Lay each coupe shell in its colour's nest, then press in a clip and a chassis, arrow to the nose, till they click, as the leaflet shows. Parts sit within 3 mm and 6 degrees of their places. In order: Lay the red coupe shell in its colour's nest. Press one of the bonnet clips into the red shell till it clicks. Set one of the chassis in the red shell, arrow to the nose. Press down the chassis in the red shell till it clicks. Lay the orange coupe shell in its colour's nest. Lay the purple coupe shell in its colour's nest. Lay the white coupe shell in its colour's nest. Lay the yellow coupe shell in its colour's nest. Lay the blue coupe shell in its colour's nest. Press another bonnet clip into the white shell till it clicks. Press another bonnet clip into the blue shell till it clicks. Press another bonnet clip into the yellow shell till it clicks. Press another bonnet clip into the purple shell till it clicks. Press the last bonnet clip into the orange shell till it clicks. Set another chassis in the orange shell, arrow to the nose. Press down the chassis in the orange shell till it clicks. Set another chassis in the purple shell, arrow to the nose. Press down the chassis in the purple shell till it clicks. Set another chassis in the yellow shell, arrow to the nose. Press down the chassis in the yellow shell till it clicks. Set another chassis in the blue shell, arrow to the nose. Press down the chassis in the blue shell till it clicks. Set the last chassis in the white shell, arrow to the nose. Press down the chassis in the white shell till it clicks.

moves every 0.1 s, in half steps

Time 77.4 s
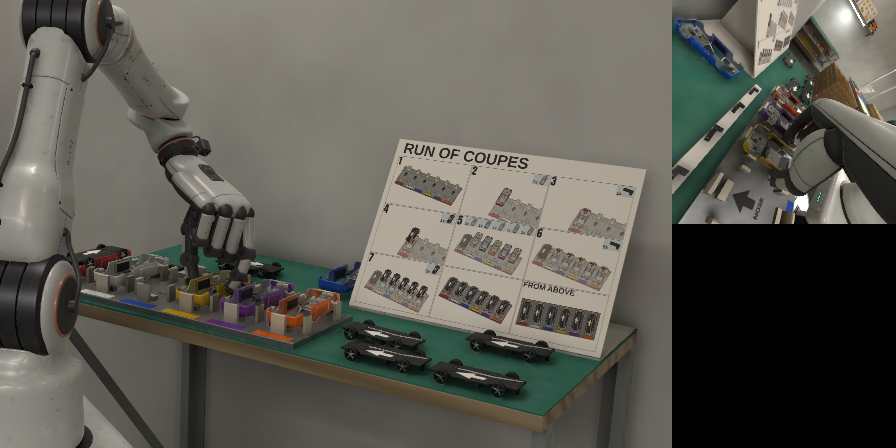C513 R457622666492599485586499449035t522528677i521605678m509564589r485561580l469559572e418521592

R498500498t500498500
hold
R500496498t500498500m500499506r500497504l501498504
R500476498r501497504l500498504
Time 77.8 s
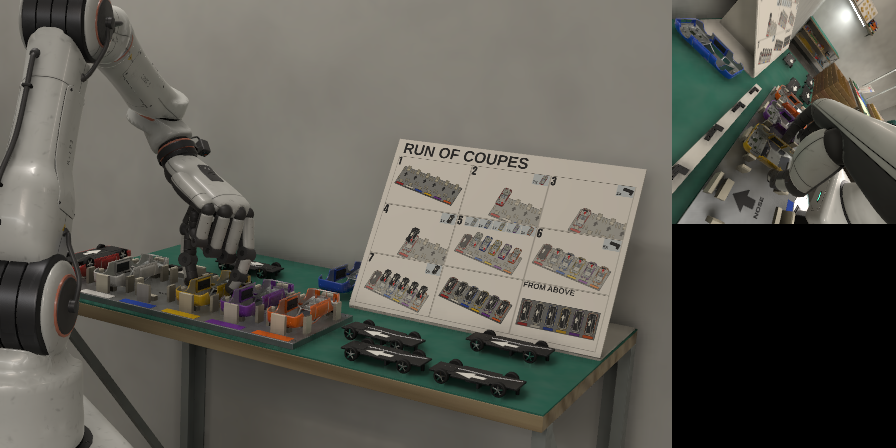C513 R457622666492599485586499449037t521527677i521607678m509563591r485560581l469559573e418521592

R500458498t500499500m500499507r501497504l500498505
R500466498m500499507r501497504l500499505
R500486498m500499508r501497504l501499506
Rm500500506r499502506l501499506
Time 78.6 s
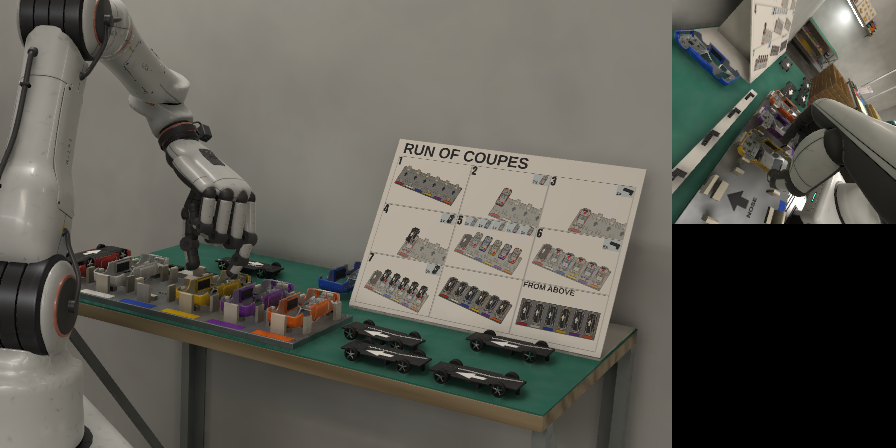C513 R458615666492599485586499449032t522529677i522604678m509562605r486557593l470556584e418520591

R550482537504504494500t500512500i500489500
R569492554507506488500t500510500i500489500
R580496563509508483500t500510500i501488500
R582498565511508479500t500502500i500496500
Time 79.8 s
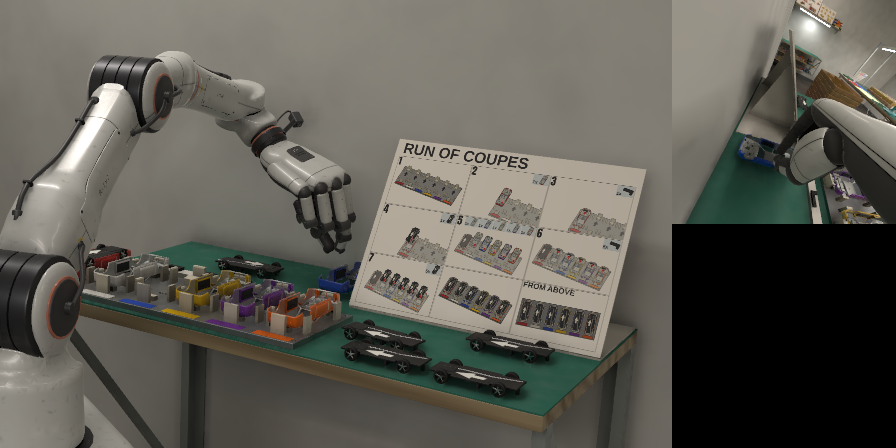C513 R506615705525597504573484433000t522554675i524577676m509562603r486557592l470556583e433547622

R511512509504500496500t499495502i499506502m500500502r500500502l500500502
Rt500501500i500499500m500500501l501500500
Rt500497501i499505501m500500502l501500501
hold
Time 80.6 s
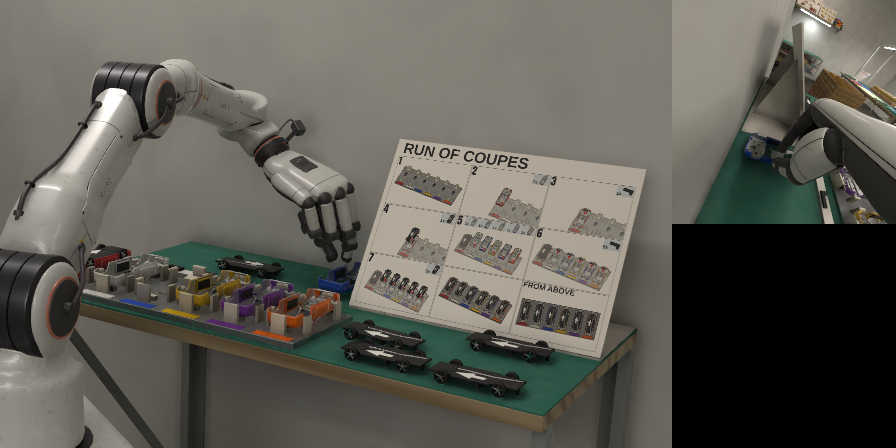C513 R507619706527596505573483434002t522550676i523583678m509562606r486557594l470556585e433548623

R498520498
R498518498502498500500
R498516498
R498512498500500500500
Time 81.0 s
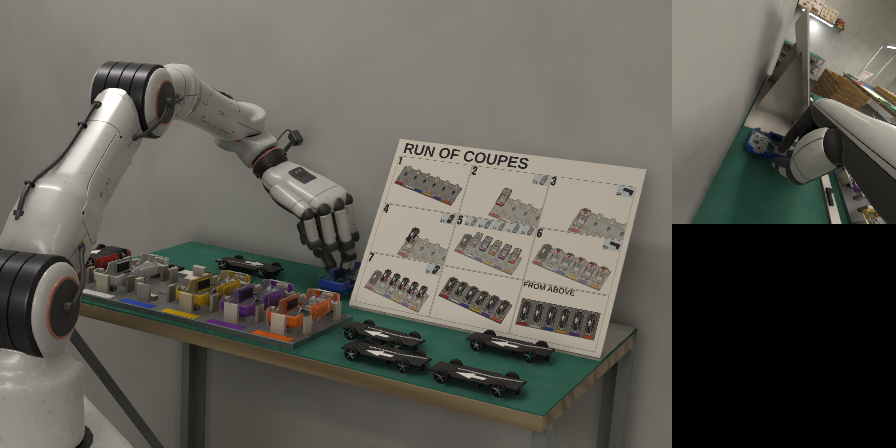C513 R507624706527596506574483435002t522550676i523583678m509562606r486557594l470556585e433548623

R500508498
R500502498
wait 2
Rt500502500i500499500
Rt500504500i500497500
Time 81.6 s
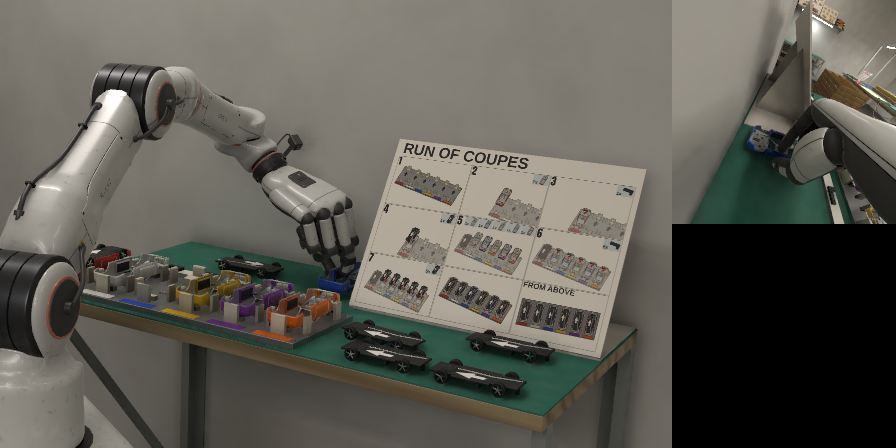C513 R507625707527596506574483435001t522551676i523582678m509562606r486557594l470556585e433549623

hold
Rt499504500i500497500
Ri500497500
Rt500503500i501497500
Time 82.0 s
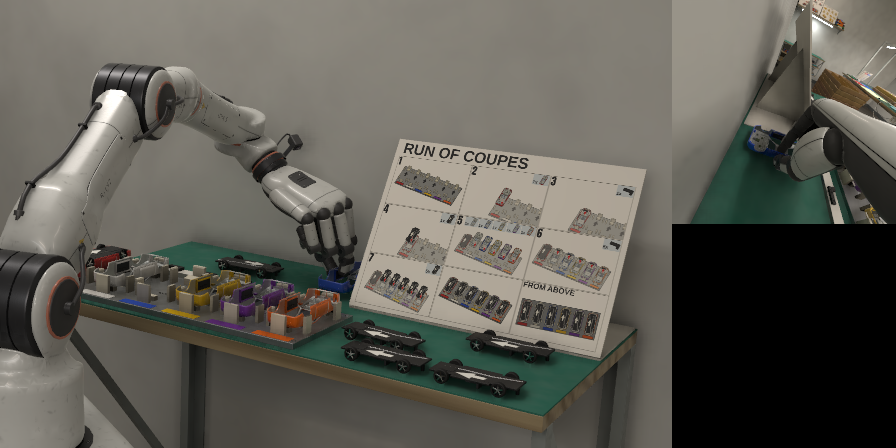C513 R507625707527596506574483435000t521555676i523579678m509562606r486557594l470556585e433549623

Rt500503500i500496500
Rt500504500i500501500
Rt500503499i500496499m500500499l500500499
Rt501508497i502491497m500500495r500500496l500500497
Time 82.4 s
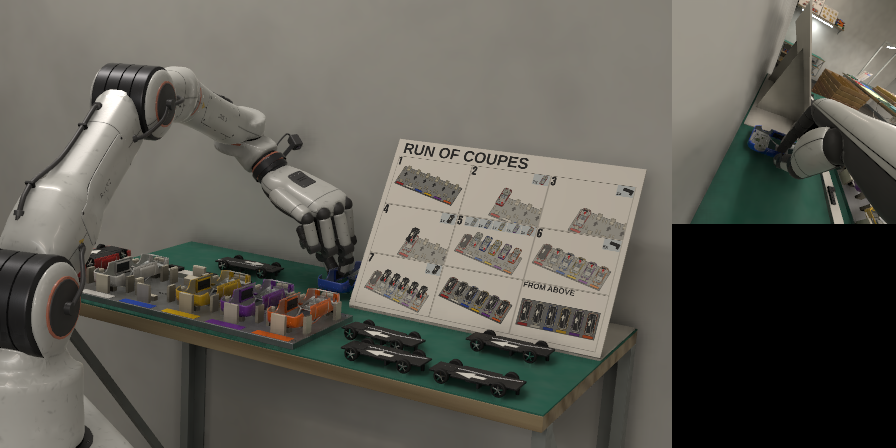C513 R506625707527596506574483435000t521557676i523579678m509562605r486557593l470556584e433549623

R500496498t502511496i503486495l501500496
R500476498i502487495m500500495r500500496l501501496
R496452496t501512496m500500496r500500496l501501496
R479428489m500500496r500500496
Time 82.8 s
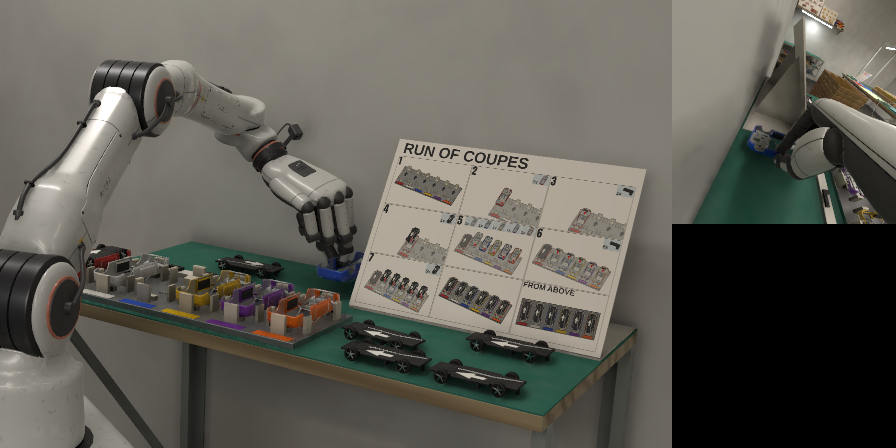C513 R506618706527596506574483435000t521557676i523577678m509562598r486557587l470557579e433547622

R455420481m500500496r500501496l500501497
R426440471m500500496r500501496l500501497
R402472464500498500500m500500496r500501496l500501497
R392492461m500500496r499501496l500501497
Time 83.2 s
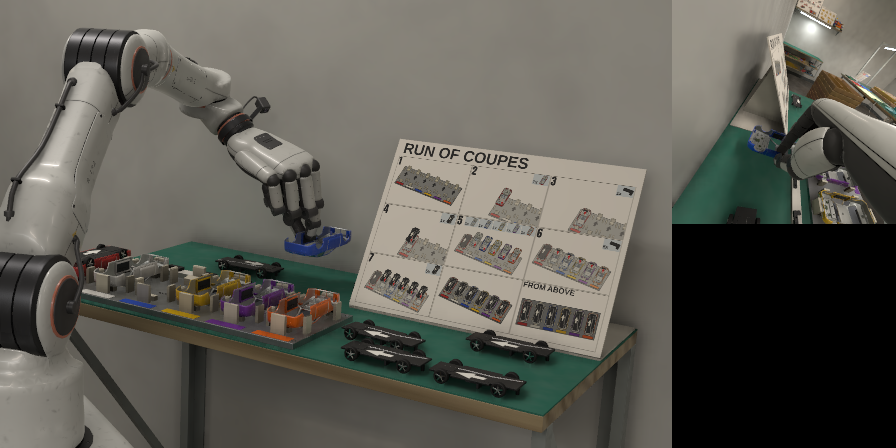C513 R489608700527596507575484435000t521557676i523577678m509563593r486558583l470558575e426537614

R390496457498498502500m500500496l500501497
R390498457m500501496r499502498l500501498
R388500457498500502500
R388500457498498502500
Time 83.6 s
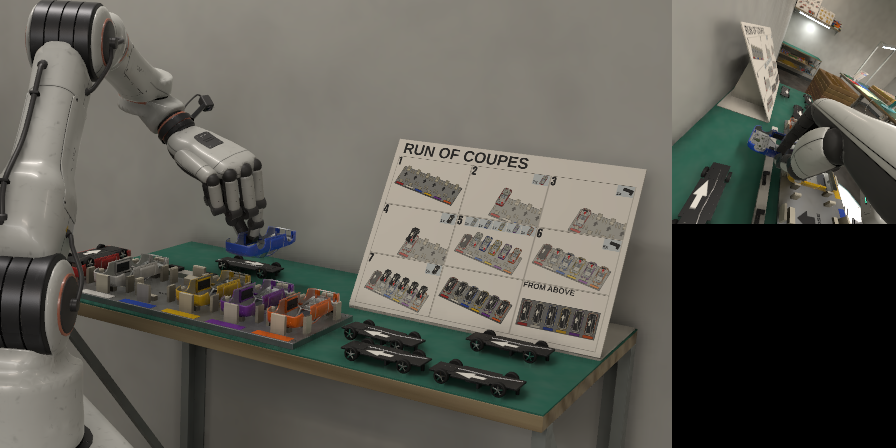C513 R465608692527596508576484437000t521557676i523577678m509564589r486560580l469559573e416528604

R392500459r500502499
R392500459
R392504459498500502500
R402516462498498502500
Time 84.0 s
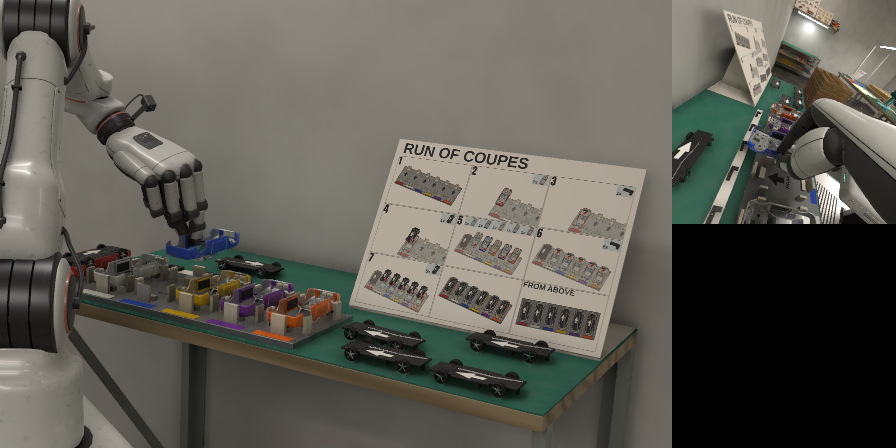C513 R442609683527596508576484438000t521557676i523577678m509564589r486561579l469559572e409523597

R418530467
R449540479
R481540491
R496526496
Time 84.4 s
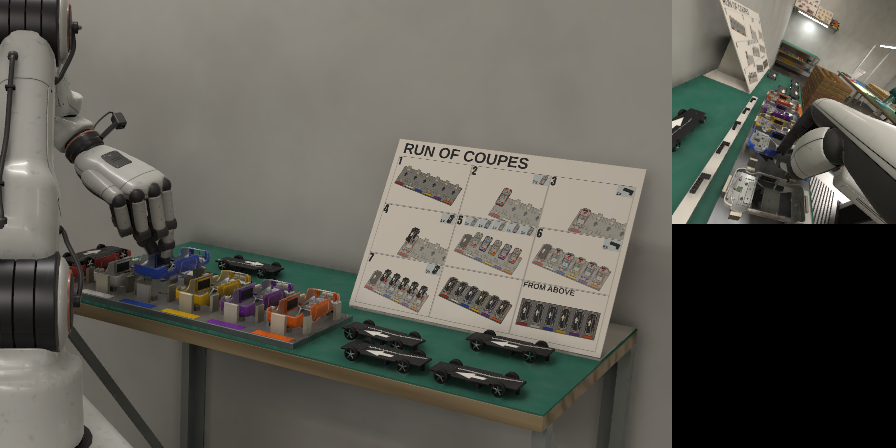C513 R433617680527596507577483438000t521557676i523577678m509564589r486561579l469559572e405523596

R500508498
hold
hold
R500508500
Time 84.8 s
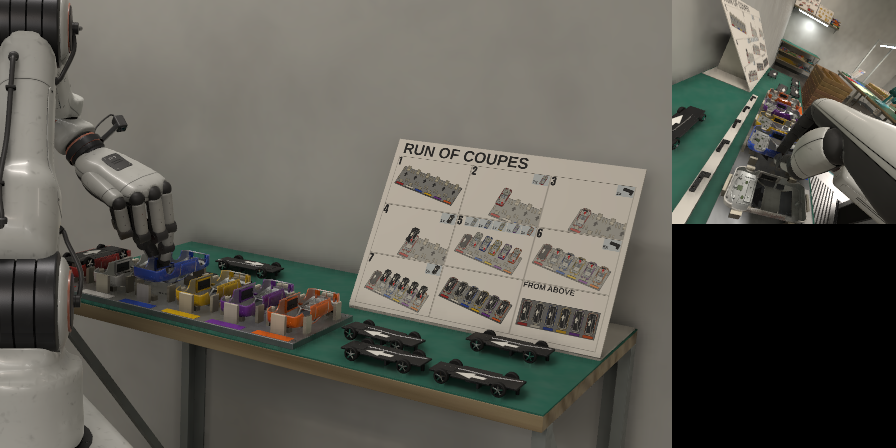C513 R433617680526596507577484438000t521557676i523577678m509564589r486561579l469559572e405524597

R500516500500498500500
R500520500
R500516498
R500512498
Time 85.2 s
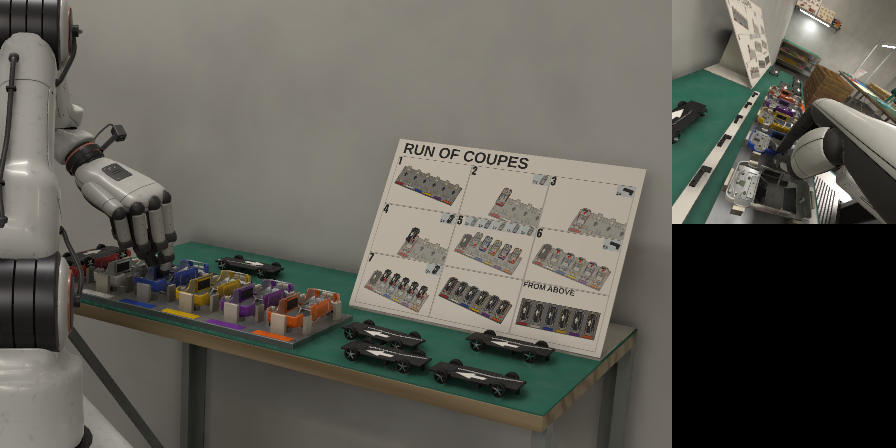C513 R433621680526596507577484439000t521557676i523577678m509564589r486561579l469559572e405524598

R500508498
R500504498
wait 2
Rt501509497i501491497
Rt500503499i500497499
Rt500499500i500501500
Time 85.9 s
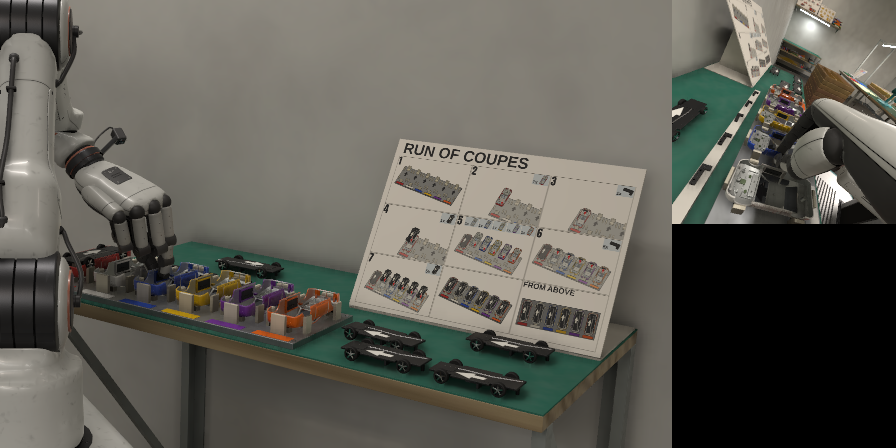C513 R433622680526596507577484439000t521557676i523577678m509564589r486561579l469559572e405525599

Rt500499500i500501500
Rt500498500i500502500
Rt500498500i499502500
Rt500497500i499503500
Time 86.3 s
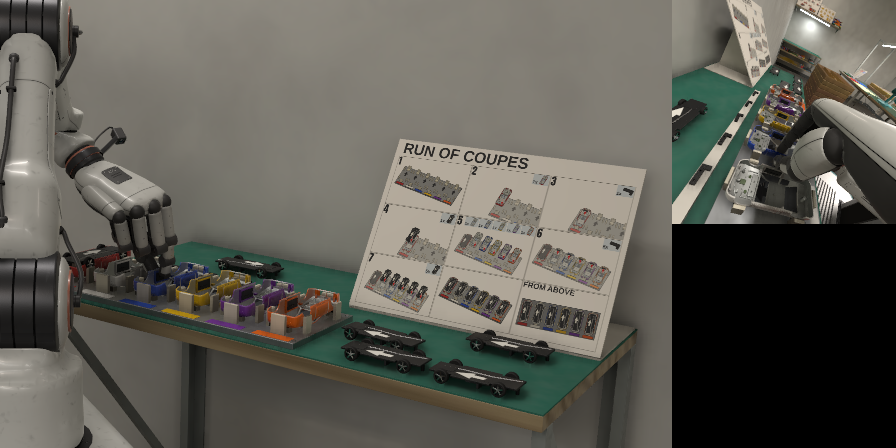C513 R433622680526596507577484439000t521554676i523579678m509564589r486561579l469559572e405525599

Ri500502500
Ri500501500
hold
R500496498
R500476498
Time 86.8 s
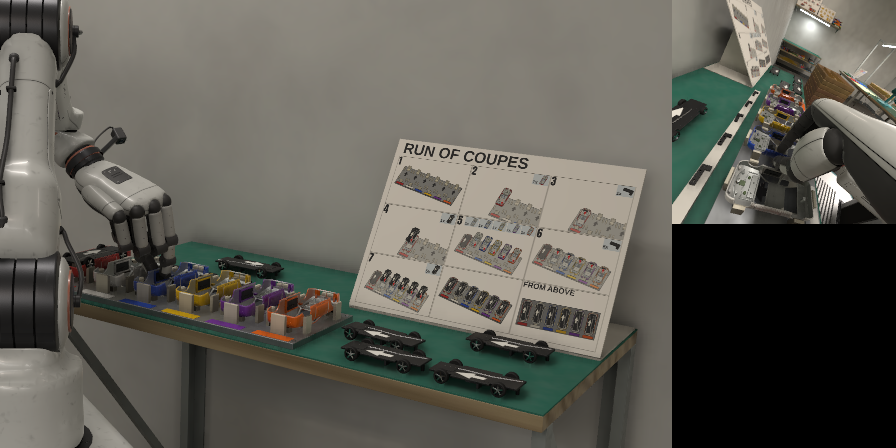C513 R433622680526596507577484439000t521553676i523580678m509564589r486561579l469559572e405525599

R500458498r501500500l499500500
R500468498t501499500i500501500m500498507r501497504l500498505
Ri500502500m500499506r500497509l500498504
R502500500t500499500m500499511r499497509l502497508
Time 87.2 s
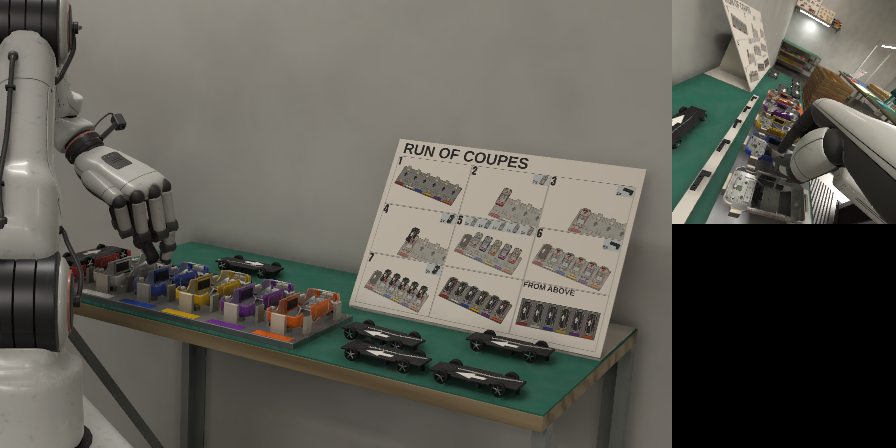C513 R433616680526596507577484439000t521552676i523582678m509562594r487558584l468557576e405523597

Rt500499500i499501500m500500506r499499503l501500505
Rm500501505r500500503l500501504
Rm500500503r500500503l500500502
R500494506t500498500i500502500m500500503l500500502
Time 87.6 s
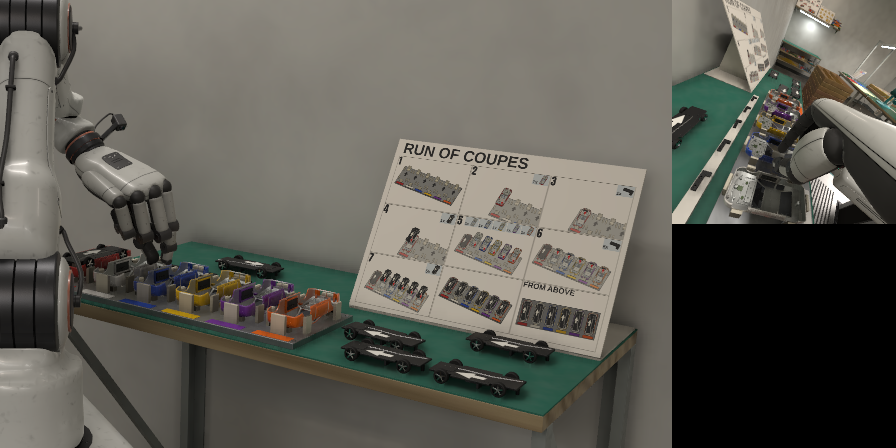C513 R433616680526596507577484439000t521551676i522582678m509562601r486557590l469557582e405524597

R499486522m500500503r500500503
R499486548504496504500m500500503r500500503l501499502
R501492576511492511500l501499501
R502498590517490513500l501499501
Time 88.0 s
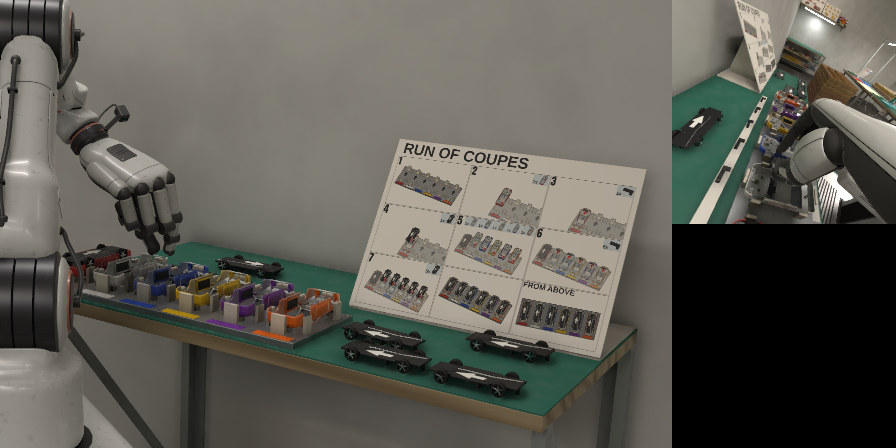C513 R432614691523597511579488440003t521549676i523584678m509562605r486557594l470556584e405527602

R500504592519490513500
R499514572515492511500
R499522544
R499520518
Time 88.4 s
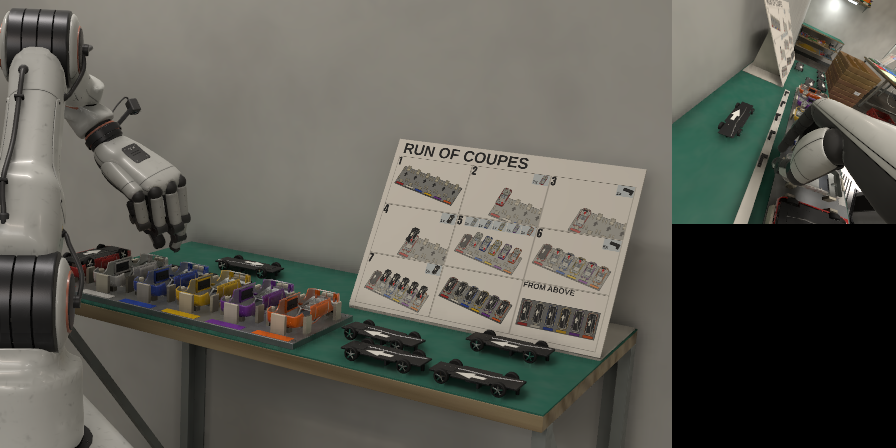C513 R432618707515597520582499443003t521549676i523584678m509562606r486557594l470556584e406532609

R500510504
hold
hold
hold
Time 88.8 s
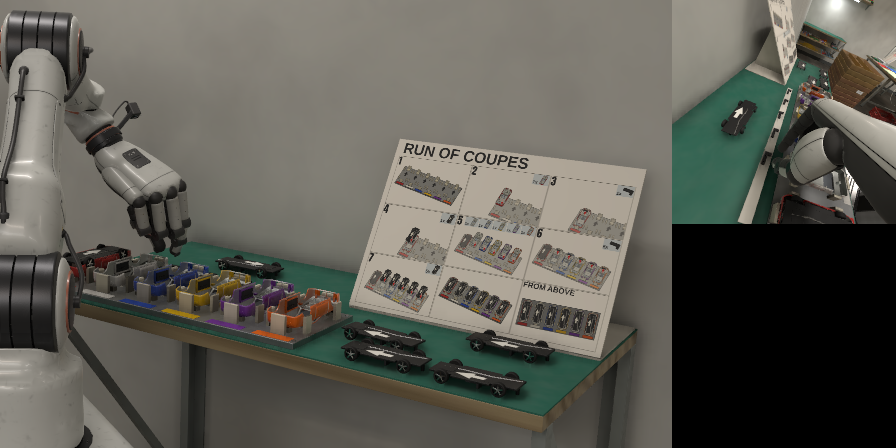C513 R432619708515597521583500444003t521549676i523584678m509562606r486557594l470556584e406532609

R509508513
R518518527502500500500
R520524527
R513520517
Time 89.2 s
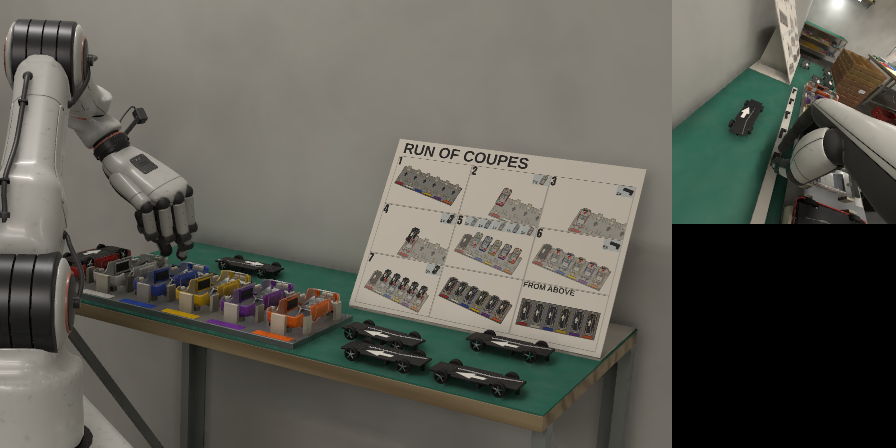C513 R435623712515597521583500444003t521549676i523584678m509562606r486557594l470556584e406535613

R508516506
R502510500502500500500
hold
R500500498
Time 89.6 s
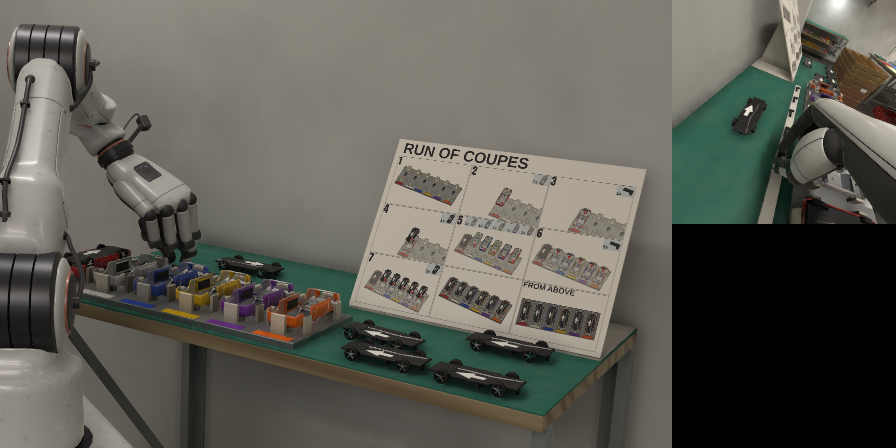C513 R436626713515596522583500444003t521549676i523584678m509562606r486557594l470556584e407536615

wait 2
Rt500502500i500499500
Rt500504500i500496500
hold
Rt500503500i500496500
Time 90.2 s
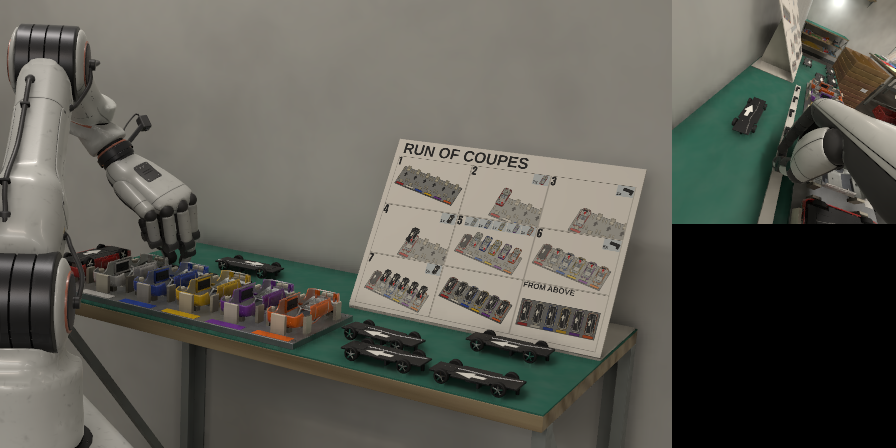C513 R436626713515596522583500444000t521552676i523581678m509562606r486557594l470556584e407536615

Rt500503500i500496500
Rt500503500i501496500
Rt500501500i500499500
Rt501504498i501495498m500500498r500500498l500500499
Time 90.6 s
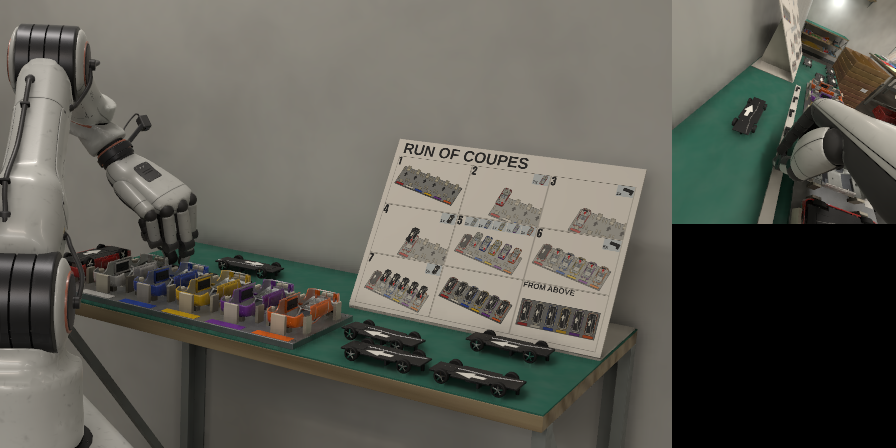C513 R436626713515596522583500444000t521553677i523579679m509562606r486557594l470556584e407536615

Rt501508497i501492497m500499495r500500496l501500496
Rr500500496
Rm500500495r500500496l501501496
Rm500500495r500500496l501501496
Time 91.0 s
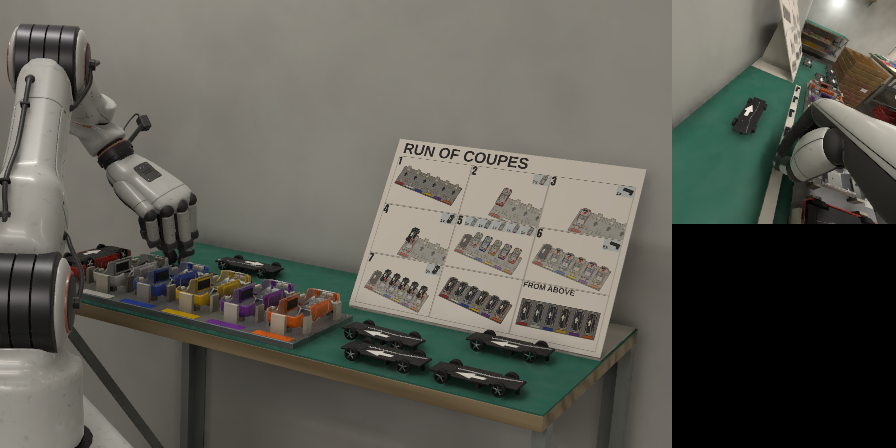C513 R436626713515596522583500444000t521553676i523579678m509562600r486557589l470556580e407536615

R500494496r500500496
R498478496m500500496r500501496l500501497
R497460492m500500496r500501496l500501497
R484446471500502500500
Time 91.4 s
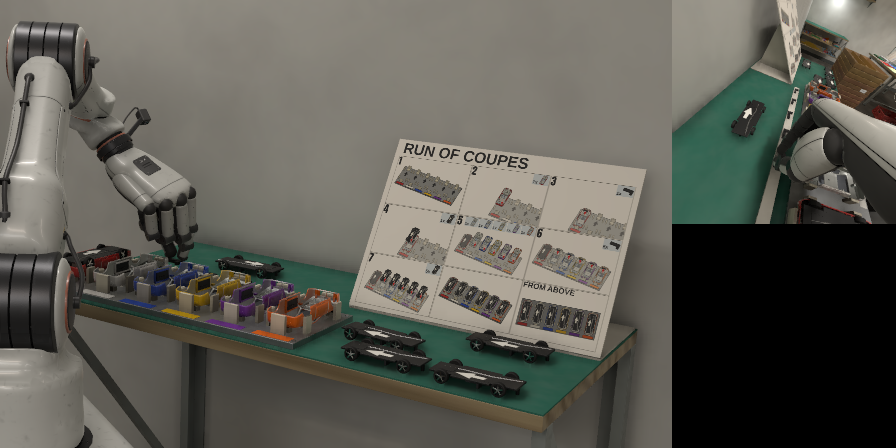C513 R435621713515596522583500444000t521553676i523579678m509562595r486557584l470558576e407535613

R469448446m500500496r499501496l500501497
R458466427502504500500
R457490423m500501497r499502498
R466502440
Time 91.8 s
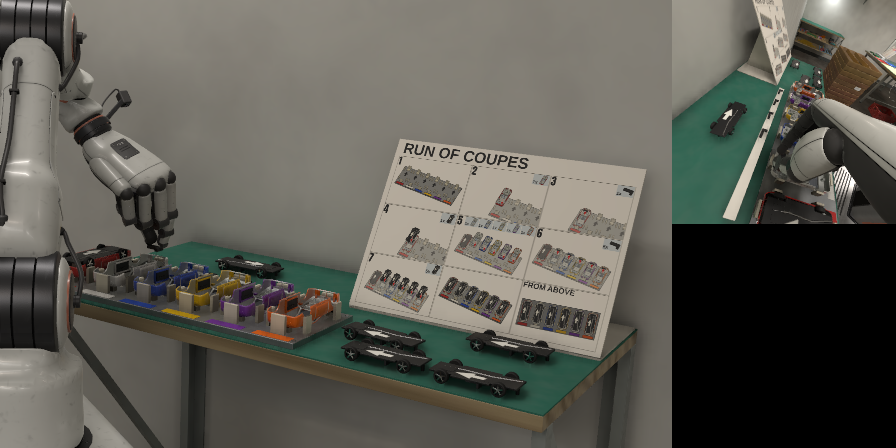C513 R427614699515596523581502442000t521553676i523579678m510562591r486558581l469559573e405526601

R478506461m500502498r500502499l500501499
R491506479
hold
hold
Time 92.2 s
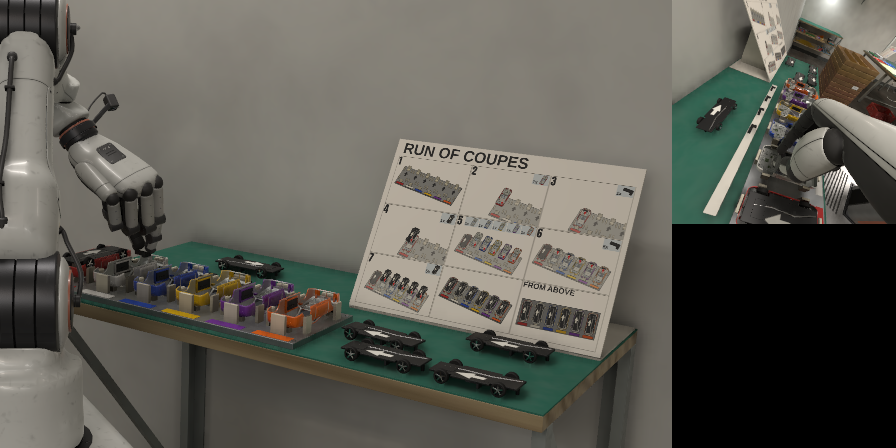C513 R424615694515596523581501442000t521553676i523579678m510564589r486560580l469560572e404524597

hold
R502508500
R504518502
R504522502498500498500
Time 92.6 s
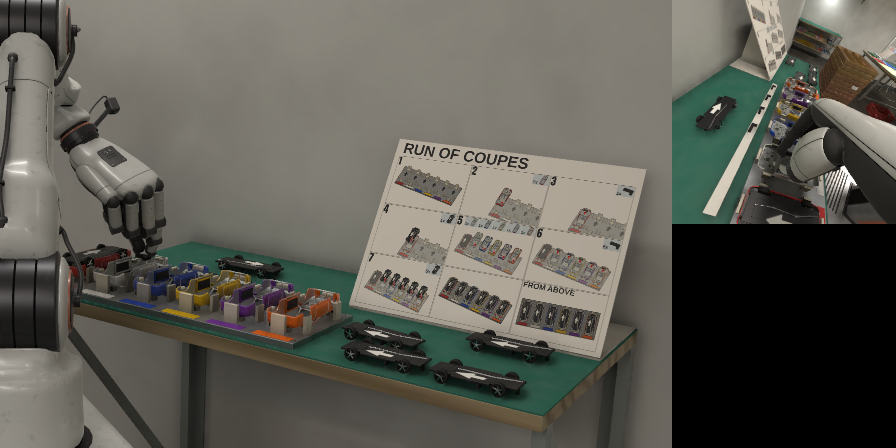C513 R425617694515596522581501442000t521553676i523579678m510564589r486560580l469560572e404525599

R502518502
R500514500
R500510498
hold
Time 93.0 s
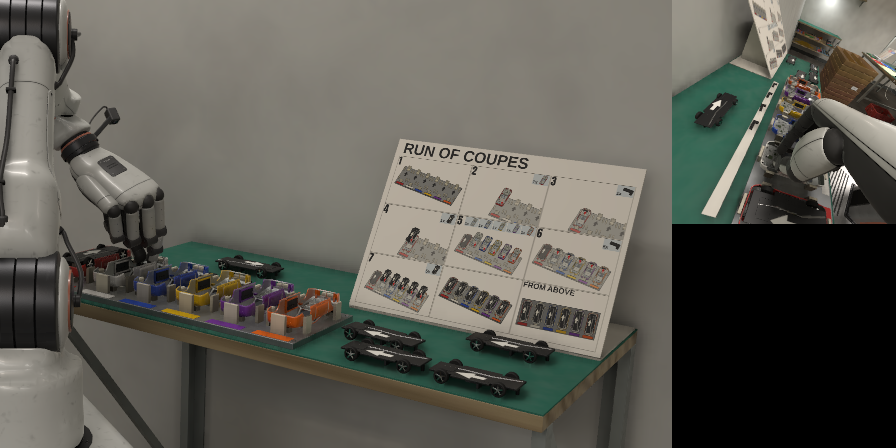C513 R425621695516596521581500442000t521553676i523579678m510564589r486560580l469560572e404526600

R500500498
hold
hold
R502504498
R502508498500500502500
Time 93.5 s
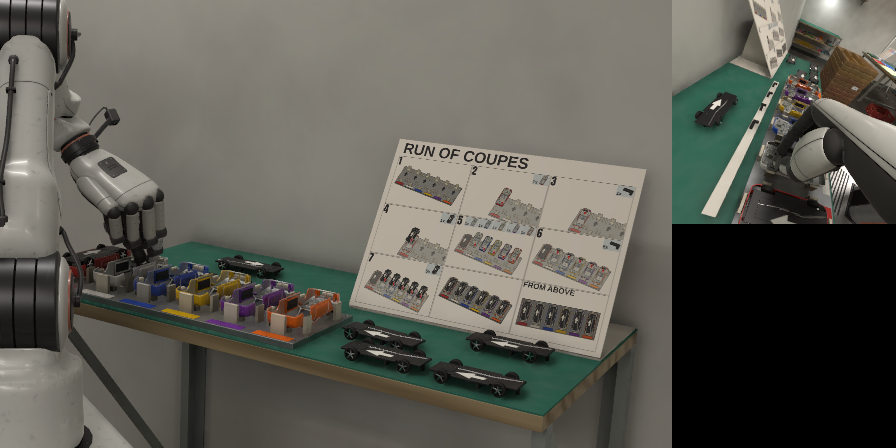C513 R425621695516596522581500442000t521553676i523579678m510564589r486560580l469560572e404526601

R502510500490500507500
R502512502479502513500
R504516504475502514500
R504520502475500514500
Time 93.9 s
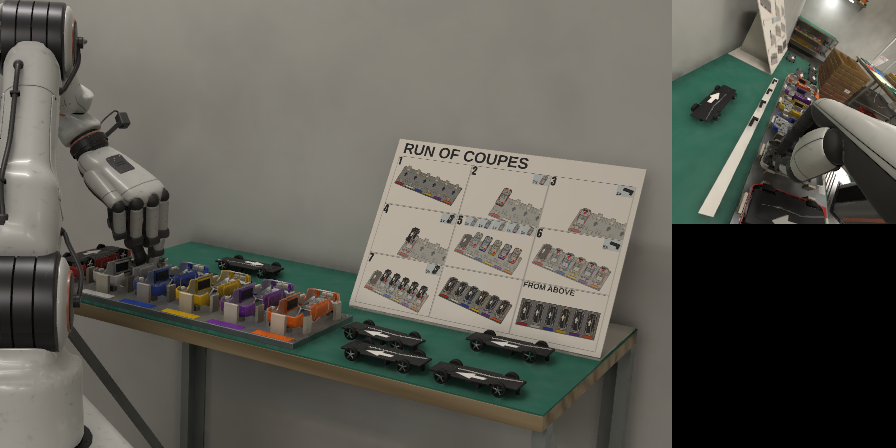C513 R425622695509599510581499441000t522553676i523579678m510564589r486560580l469560572e405529606

R502520500483500511500
hold
R498510496
R500500498
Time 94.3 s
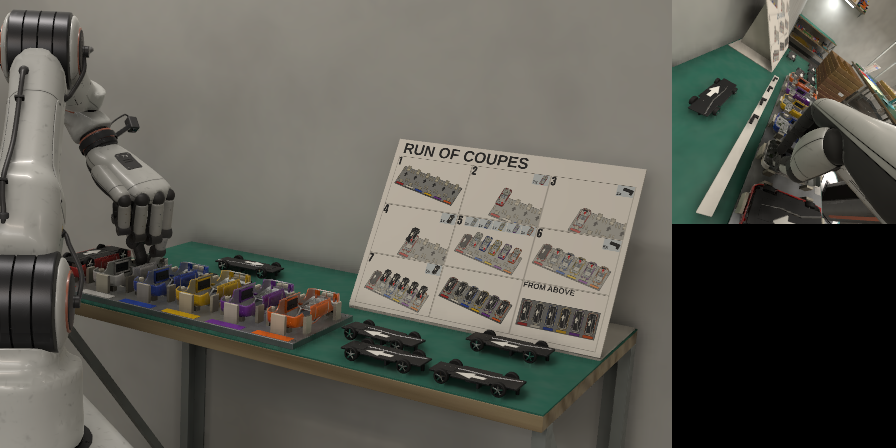C513 R425622696505600504581498441000t522553676i523580678m510564589r486560580l469560572e406532609

R500498498
hold
hold
Rt500508498m500499501l501499501
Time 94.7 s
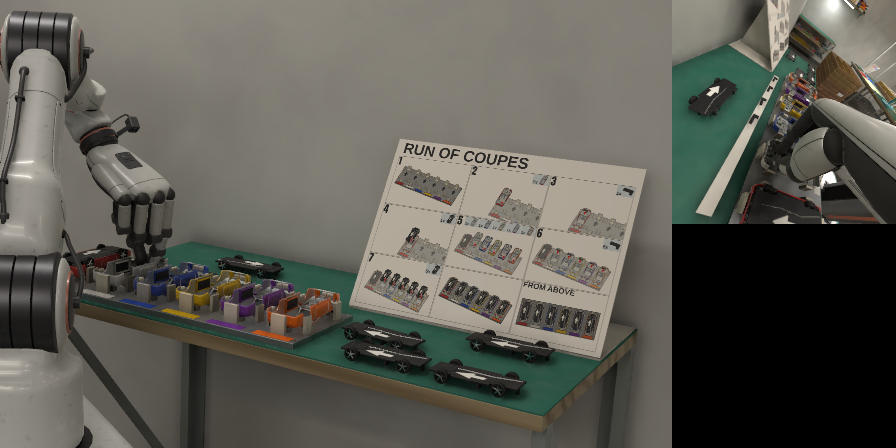C513 R425622696505600503581498441000t522553676i523580678m510564589r486560580l469560572e406532609

Rt500504499i501496498m499498506r500498503l502497504
R502498500t499500500i500501500m499498512r500498509l501498507
R504498504t499498500i499502500m499499513r500498512l501498507
R505494508i499502500
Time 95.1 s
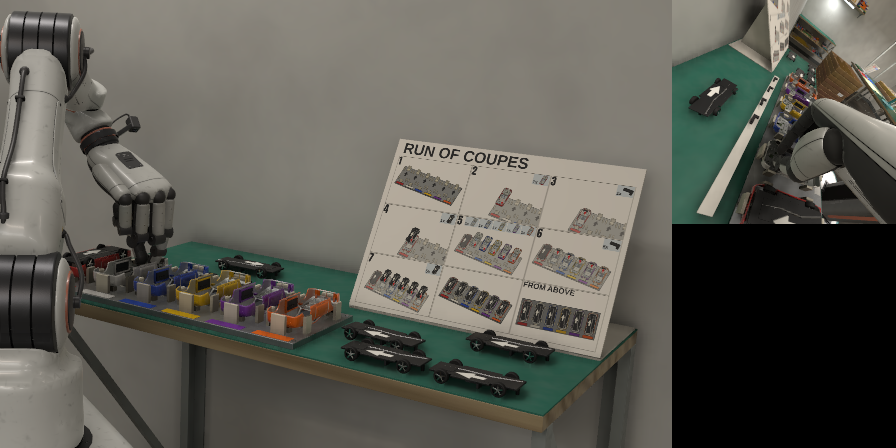C513 R426622696504600503581498441000t521553676i523580678m509562601r486558588l470557579e406532610

R505492508r500499504l500499502
R506480506m500500502r500500502l500500502
R504464502l500500502
R502462500l500500503
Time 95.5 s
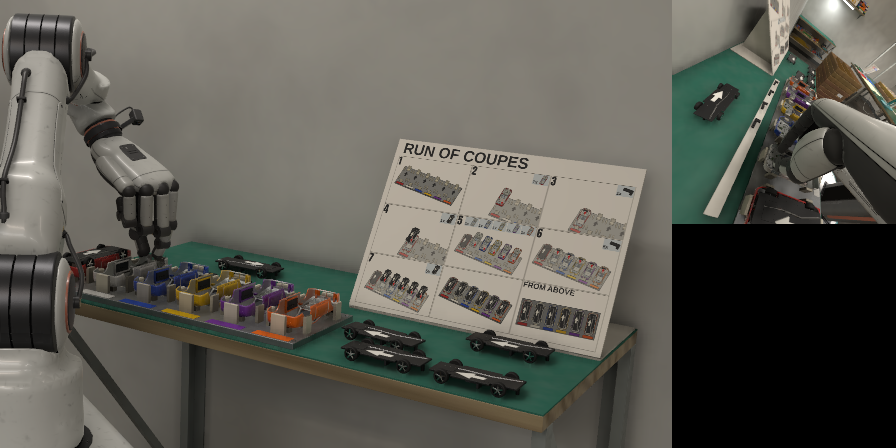C513 R427617698504600503581498442000t521551676i522582678m509562605r486557593l470556582e406533610

R502480500
hold
R500500498l501499501
hold
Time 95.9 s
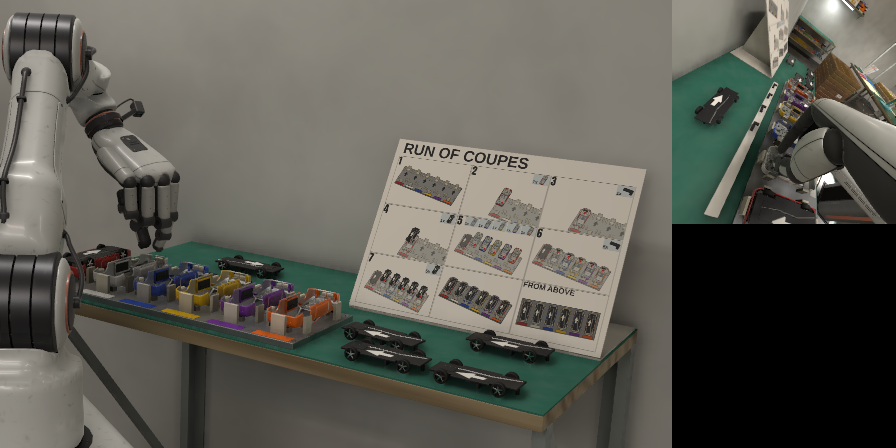C513 R427615698504600503581498441000t521551676i522582678m509562605r486557594l469556584e406532610

R512496499t501498500i500502500
R536494498502500498500
R564496498512498493500t500498500
R587502493527496482500
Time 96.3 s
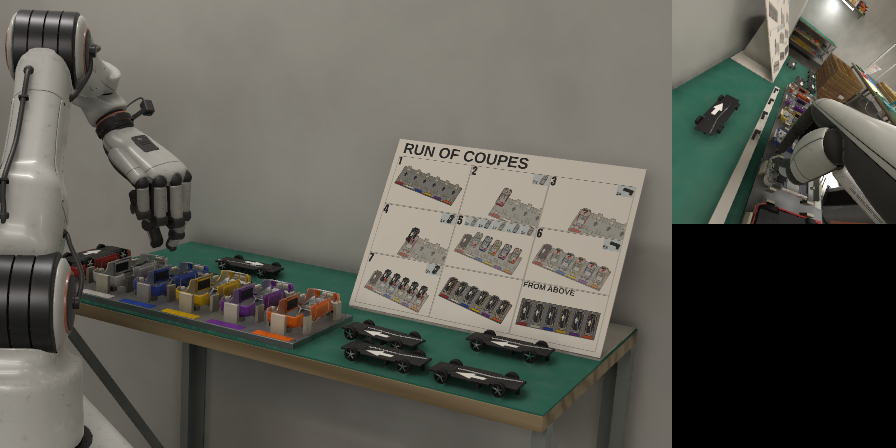C513 R435615698507600507581498442002t522549676i523583678m509562605r486557594l470555585e409530608

R579512493529496482500
R550524495519498489500
R524524498508500495500
hold
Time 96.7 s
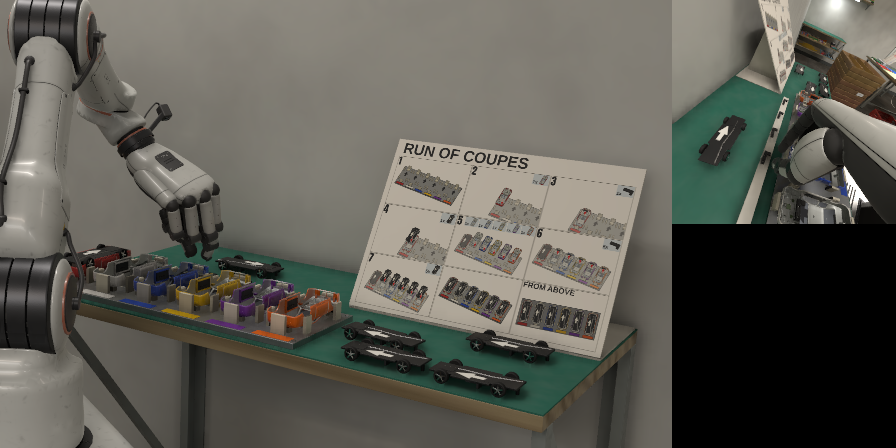C513 R447619699515597521582500443003t521549676i523583678m509562605r486557594l470555585e411526602

R500500498
hold
hold
R511508513
